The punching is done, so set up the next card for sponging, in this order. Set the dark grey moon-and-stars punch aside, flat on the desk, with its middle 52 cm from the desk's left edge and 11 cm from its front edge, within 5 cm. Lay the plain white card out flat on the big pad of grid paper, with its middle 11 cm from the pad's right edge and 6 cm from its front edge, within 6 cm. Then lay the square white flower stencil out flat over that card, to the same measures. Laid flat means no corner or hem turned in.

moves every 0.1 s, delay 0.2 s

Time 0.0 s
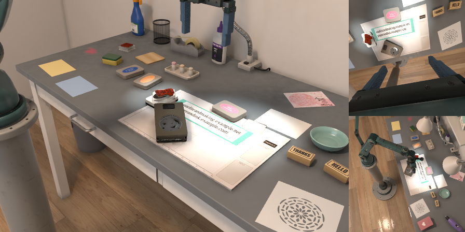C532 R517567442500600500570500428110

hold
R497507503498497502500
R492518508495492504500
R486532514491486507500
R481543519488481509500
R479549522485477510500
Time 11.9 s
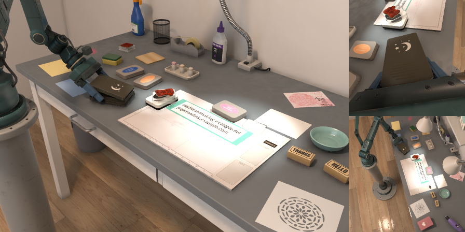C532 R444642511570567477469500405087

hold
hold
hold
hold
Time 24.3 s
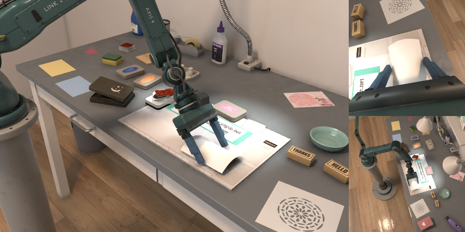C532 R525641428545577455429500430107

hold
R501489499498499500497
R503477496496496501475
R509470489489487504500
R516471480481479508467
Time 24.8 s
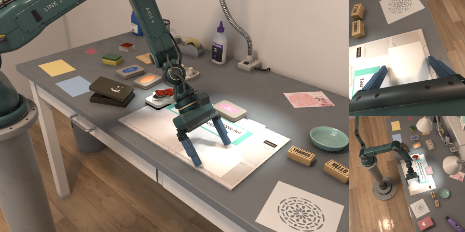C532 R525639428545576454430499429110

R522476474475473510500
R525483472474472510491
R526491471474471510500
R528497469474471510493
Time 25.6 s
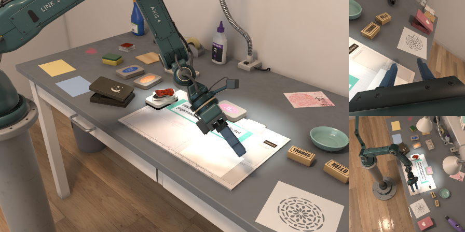C532 R542628409562560449492441420047

R528504471474472510500
R527506472476473509500
R524510474478476508500
R522511476481478507500
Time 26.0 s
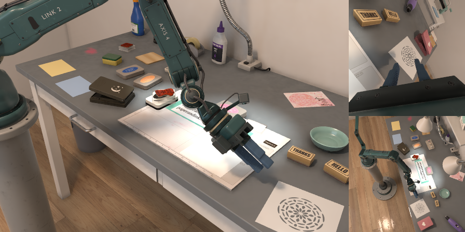C532 R553629397573552456527419449041

R516510483486484505500
R510506489492491503500
R504504496497496502500
hold
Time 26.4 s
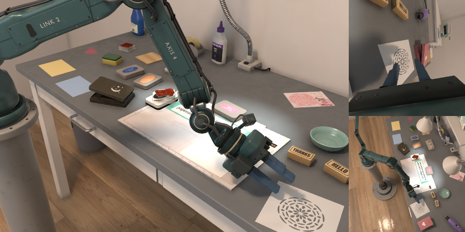C532 R561633389579550464544413477041

hold
hold
R501507498
R503514496
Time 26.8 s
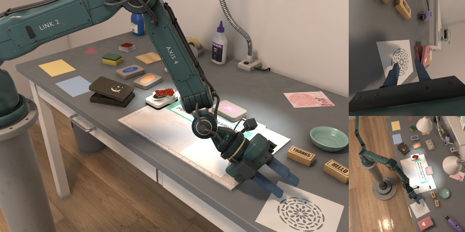C532 R561633388579550465546414479041

R502515496
R501510498
R500506500
R499506500
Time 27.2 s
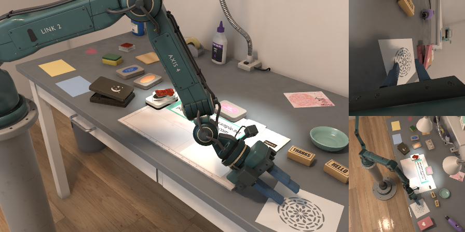C532 R562638387579550465546414479041

R489506500
R479505499
R469505498500500501500
R466505497
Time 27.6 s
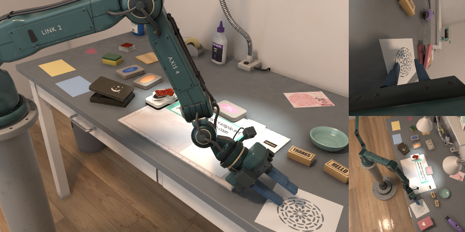C532 R559638387580549465545413480039

R466505497
R468505497
R475505498
R483505499
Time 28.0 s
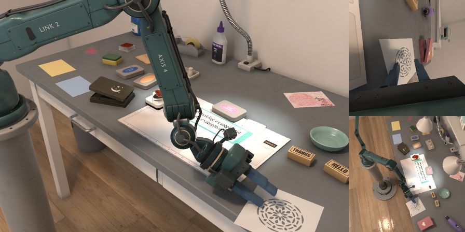C532 R547638386580549465544413480039

R490501499
R493497499
R487493496
R479491492
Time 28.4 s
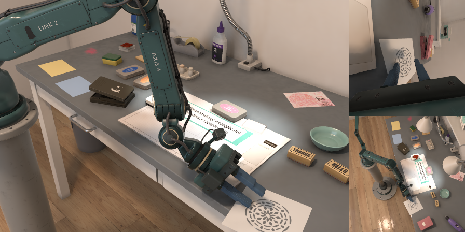C532 R543638385579550465545413480041

R468495487
R462499485
R462506485
R467511487
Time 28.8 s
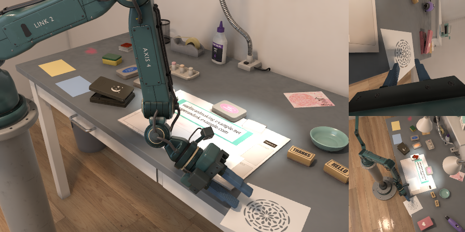C532 R532636381579550465546413479041

R479520492
R491524497
R498521499
R500514499
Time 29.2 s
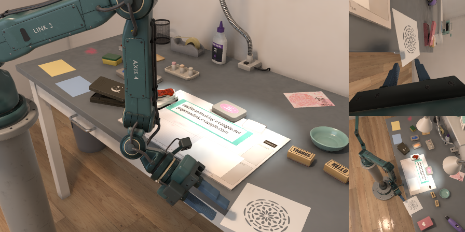C532 R523642378579550465546413479041

R500506500
hold
hold
hold
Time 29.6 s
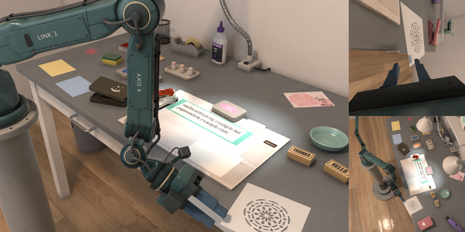C532 R523646378579550465546413480041

R507501497
R514501495
R517501493
R516501494
R512501496
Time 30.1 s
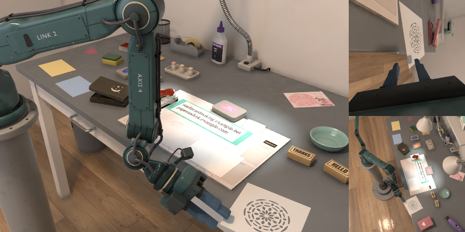C532 R526646377579550465546413479041

R507500498500500500483
R502495499
R498490500500500500471
R495486502
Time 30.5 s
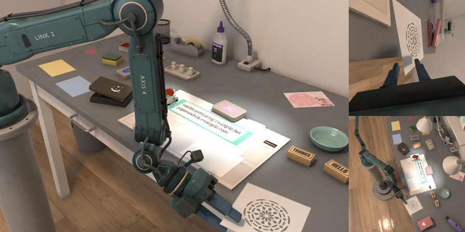C532 R530646375579550465546413480041

R494487503
R496491502
hold
hold
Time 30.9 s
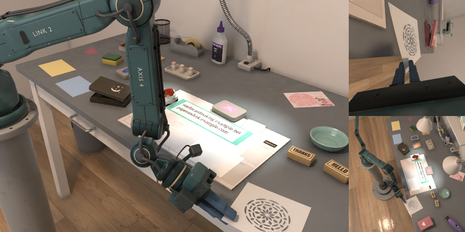C532 R528641376579550465546413480012

R500500500500500500488
hold
hold
hold
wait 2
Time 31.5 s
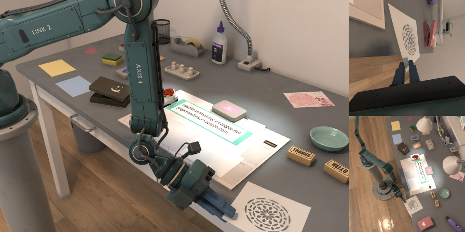C532 R528641376579550465546413480002

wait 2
R499488502498500501500
R499474505496501502500
R499458508494501503500
R498450510493502504500
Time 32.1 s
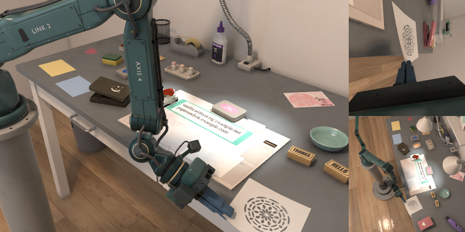C532 R528637377578550464547414481002

R496447517493502504500
R494448526493502504500
R493456538494502503500
R492463548494502503500
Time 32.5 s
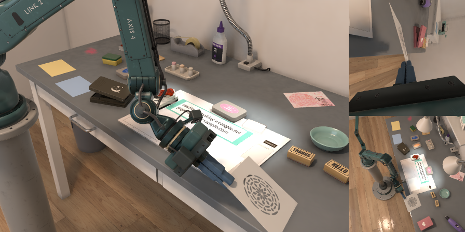C532 R526617383575551457551415488002

R490471556495501502500
R490477558496501502500
R490486557497501502500
R490493556497501502500
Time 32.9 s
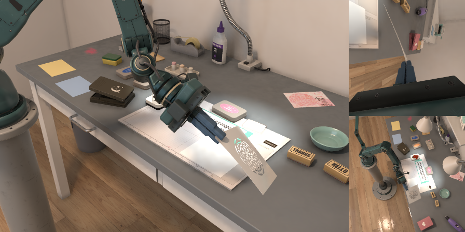C532 R523605403572550453554416492002

R491501550497501501500
R492507545497500501500
R492517533498500501500
R490524520
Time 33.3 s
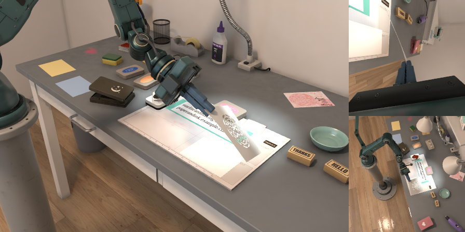C532 R519604423571550450555417495002

R486530508
R481533503
R478536500
R479538500
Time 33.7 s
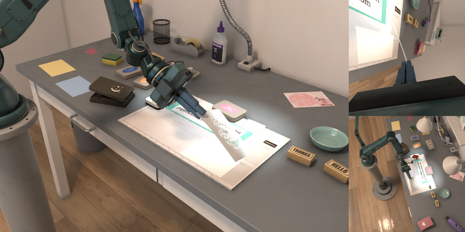C532 R514614428570550449556417496002

R482538500
R486537500
R489535500
R492532500
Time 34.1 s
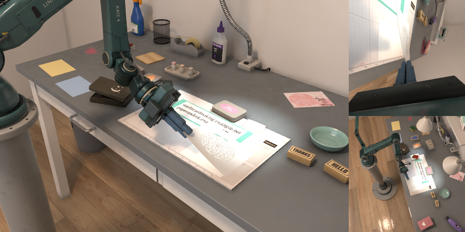C532 R507629428570550449556417496002

R495523501
R497514501500500500514
R498506500
R499502500
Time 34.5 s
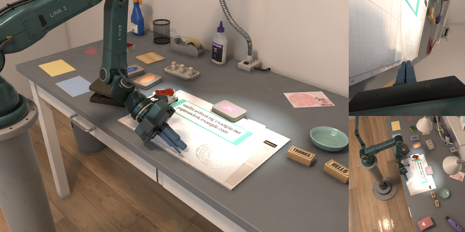C532 R505638429570550449556417496002

hold
hold
hold
R492500505
